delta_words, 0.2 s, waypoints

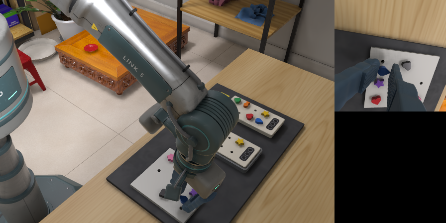R 25 610 409, -14 98 15, -68 -20 71, 20. Camera 660, 0 68 73, 100 0 0

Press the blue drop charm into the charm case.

R right 14 up 6 away 13 cw 17 close 6
